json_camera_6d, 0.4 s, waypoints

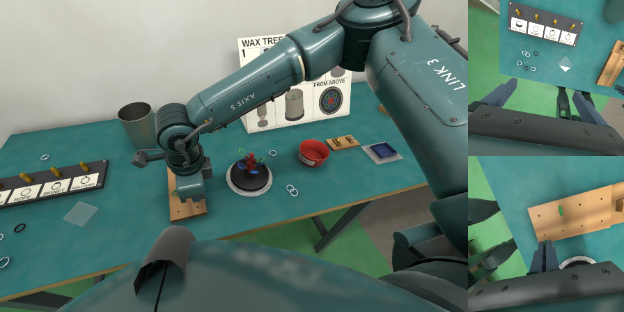R -90 93 470, 0 65 76, -23 -74 64, 3. L -457 0 260, 0 66 75, 97 -19 17, 110. Base. Head -15 48. Camera 483, 0 -66 -75
{"right": {"position": [-0.090, 0.093, 0.470], "rotation": [-0.972, 0.177, -0.153, -0.234, -0.736, 0.635], "gripper": 0.003}, "left": {"position": [-0.457, 0.000, 0.260], "rotation": [-0.255, -0.723, 0.642, 0.967, -0.191, 0.170], "gripper": 0.110}, "base": [0.000, 0.000, 0.000], "head": [-0.257, 0.844]}

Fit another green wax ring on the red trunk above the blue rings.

{"right": {"position": [-0.042, 0.050, 0.462], "rotation": [-0.993, -0.009, 0.119, 0.053, -0.927, 0.373], "gripper": 0.000}, "left": {"position": [-0.457, 0.000, 0.259], "rotation": [-0.255, -0.723, 0.642, 0.967, -0.191, 0.170], "gripper": 0.110}, "base": [0.000, 0.000, 0.000], "head": [-0.257, 0.844]}
